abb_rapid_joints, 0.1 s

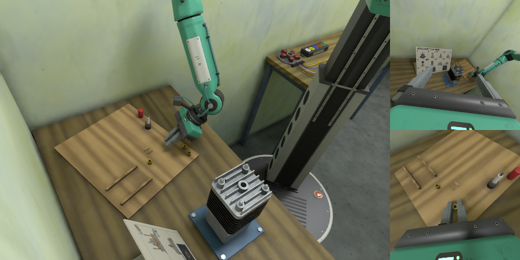R joints 14 63 -84 92 -7 -61 -38, 314 -548 48, 35 -53 -77, -83 -56 1, 11. L joints 26 33 -21 112 -88 66 -24, 556 101 521, 18 -92 -34, -91 -29 29, 110. Torso joints 934. Camera 889 -359 754, -68 -12 -72, -29 95 11
T_ROB_R: MoveAbsJ [14.0,63.1,-83.9,92.1,-6.9,-60.8,-37.7], vmax, fine, tool0;
T_ROB_R: g_MoveTo 11.4;
T_ROB_L: MoveAbsJ [26.1,33.4,-20.8,112.3,-88.0,66.0,-24.1], vmax, fine, tool0;
T_ROB_L: g_MoveTo 110.0;
Set_torso [933.9];

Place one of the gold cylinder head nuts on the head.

T_ROB_R: MoveAbsJ [16.1,65.9,-83.0,99.8,-4.7,-64.8,-42.2], vmax, fine, tool0;
T_ROB_R: g_MoveTo 7.9;
